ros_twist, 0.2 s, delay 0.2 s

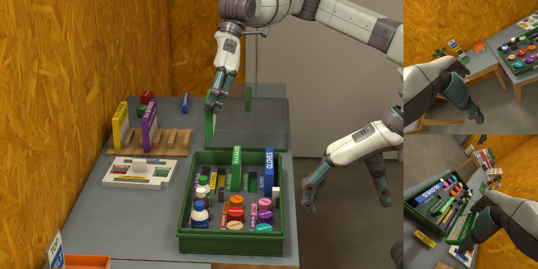R 752 -100 240, 36 -5 -93, 10 100 -1, 106, tips 22 -7 154, 29 118 157, 6 121 154. L 543 500 273, 0 0 -100, -100 0 0, 119, tips 21 14 152, 30 -130 154, 6 -130 154. Base. Camera 847 1506 913, -3 -90 -44, -100 5 -2

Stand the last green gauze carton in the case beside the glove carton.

right_twist: {linear: {x: -0.168, y: 0.161, z: -0.011}, angular: {x: -0.02, y: -0.06, z: 0.02}}
right_gripper: {position: 0.102}
right_thumb: {thumb_x: -0.010, thumb_y: -0.002, thumb_z: -0.001}
right_index: {index_x: 0.000, index_y: 0.000, index_z: 0.000}
right_middle: {middle_x: 0.000, middle_y: 0.000, middle_z: 0.000}
left_twist: {linear: {x: 0.000, y: 0.000, z: 0.000}, angular: {x: 0.00, y: 0.00, z: 0.00}}
left_gripper: {position: 0.119}
left_thumb: {thumb_x: 0.000, thumb_y: 0.000, thumb_z: 0.000}
left_index: {index_x: 0.000, index_y: 0.000, index_z: 0.000}
left_middle: {middle_x: 0.000, middle_y: 0.000, middle_z: 0.000}
cmd_vel: {linear: {x: 0.000, y: 0.000}, angular: {z: 0.00}}
